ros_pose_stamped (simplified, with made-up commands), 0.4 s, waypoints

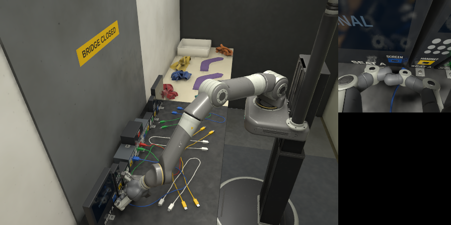R 675 566 51, 72 9 -68, 8 -100 -6, 0, tips 0 -17 159, 30 127 155, 0 -8 142, -30 130 152. Camera 224 1206 1047, 24 -78 -58, -96 -27 -3
pose: {position: {x: 0.6753, y: 0.5659, z: 0.0506}, orientation: {x: -0.917, y: -0.024, z: -0.396, w: 0.041}}
gripper: {position: 0.0000}
thumb: {thumb_x: 0.0000, thumb_y: -0.0174, thumb_z: 0.1591}
index: {index_x: 0.0303, index_y: 0.1269, index_z: 0.1547}
middle: {middle_x: 0.0000, middle_y: -0.0075, middle_z: 0.1420}
ring: {ring_x: -0.0303, ring_y: 0.1296, ring_z: 0.1521}

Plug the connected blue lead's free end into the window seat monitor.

pose: {position: {x: 0.6832, y: 0.5640, z: 0.0522}, orientation: {x: -0.916, y: -0.038, z: -0.399, w: 0.032}}
thumb: {thumb_x: 0.0000, thumb_y: -0.0079, thumb_z: 0.1511}
index: {index_x: 0.0303, index_y: 0.1252, index_z: 0.1563}
middle: {middle_x: 0.0000, middle_y: -0.0071, middle_z: 0.1454}
ring: {ring_x: -0.0303, ring_y: 0.1250, ring_z: 0.1562}
